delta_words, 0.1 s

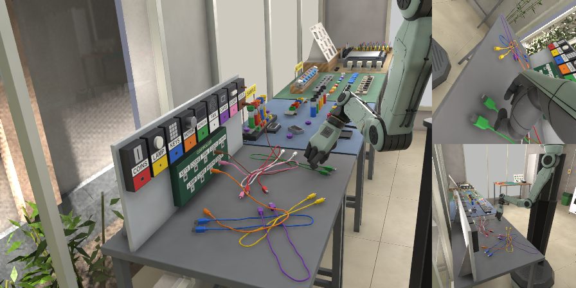R 332 667 1400, -22 94 26, -70 4 -72, 13, tips 22 34 128, 23 79 131, 8 52 90, -13 49 80. Base. Camera 1550, -3 36 93, 100 8 0

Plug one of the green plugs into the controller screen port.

R right 11 down 3 near 3 tipaway 3 ccw 3 tipright 3 open 1t500500500i500500500m500501500r500500500 B500500500
